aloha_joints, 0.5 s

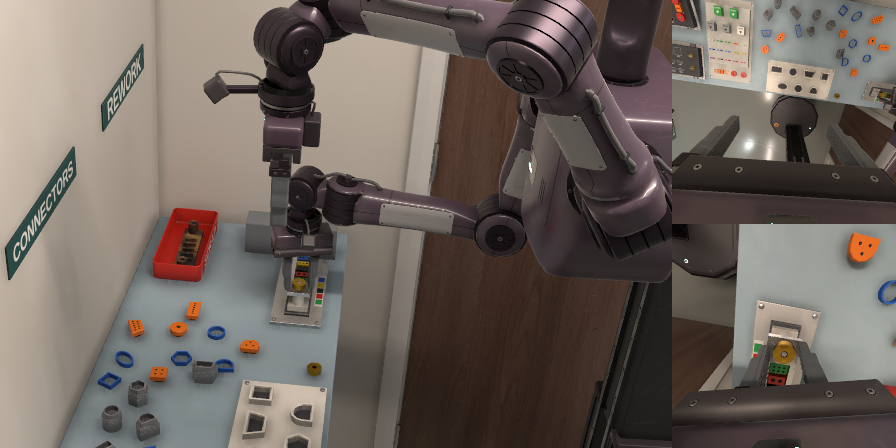R joints 6 2 9 89 11 -95 57, 476 -310 74, 0 0 -100, 98 22 0, 36. L joints 147 19 -133 88 -75 53 145, 507 154 522, 0 0 -100, 0 -100 0, 110. Torso joints 928. Base. Camera 477 1272 1138, -3 -86 -51, -100 0 7
[2.569, 0.325, -2.326, 1.541, -1.311, 0.928, 2.539, 1.00, 0.101, 0.035, 0.156, 1.554, 0.193, -1.654, 1.001, 0.33, 0.928, 0.000, 0.000, 0.000]

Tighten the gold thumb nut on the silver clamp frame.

[2.569, 0.325, -2.326, 1.540, -1.311, 0.928, 2.538, 1.00, 0.100, 0.000, 0.286, 1.561, -0.301, -1.638, 0.279, 0.33, 0.928, 0.000, 0.000, 0.000]
